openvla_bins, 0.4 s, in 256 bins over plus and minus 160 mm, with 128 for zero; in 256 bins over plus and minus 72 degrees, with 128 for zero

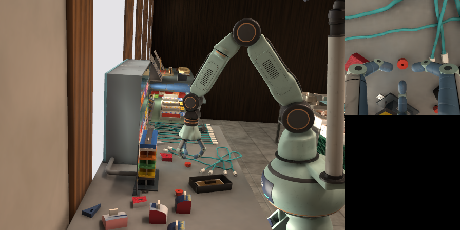R 69 185 1445, -6 97 24, 29 25 -92, 43, tips 0 -30 133, 25 15 132, -26 15 132. Base. Camera 577, 7 -97 -25

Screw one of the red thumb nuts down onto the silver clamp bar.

127 142 132 128 128 128 78 128 128 128 128 128 128 128 128 128 128 128 128
